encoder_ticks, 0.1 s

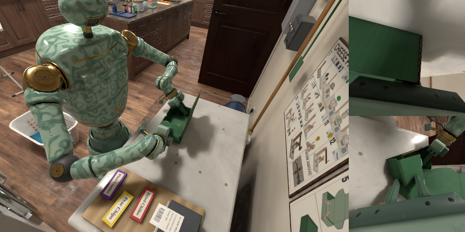R joints 55 34 -47 95 120 -81 60, 501 -52 66, -4 82 -57, -3 57 82, 41. L joints 59 44 -73 127 51 -108 113, 504 174 28, 69 5 -72, -7 100 0, 9. Torso joints 282. Base. Camera 696 -494 656, -26 67 -70, 90 42 7
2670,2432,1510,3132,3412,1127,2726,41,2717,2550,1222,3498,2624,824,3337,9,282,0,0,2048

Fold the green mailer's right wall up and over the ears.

2723,2420,1464,3148,3367,1094,2818,37,2711,2551,1217,3495,2605,837,3335,0,281,0,0,2048
